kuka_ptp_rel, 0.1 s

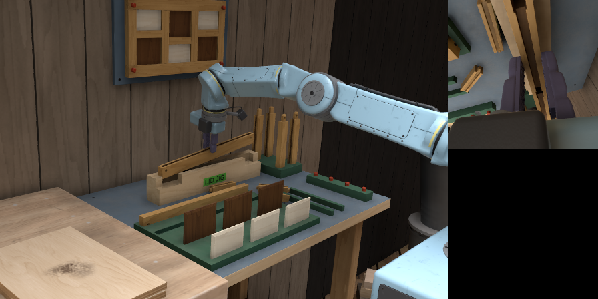R joints 1 76 18 24 -51 88 -109, 818 1 107, 15 -12 -98, 99 2 15, 17. Torso joints 587. Base. Camera -202 987 511, 67 -68 -28, -70 -71 5

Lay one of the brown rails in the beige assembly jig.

PTP_REL {A1 0.17, A2 1.37, A3 0.52, A4 -2.52, A5 0.54, A6 1.54, A7 -1.98}
GRIP(0.0)
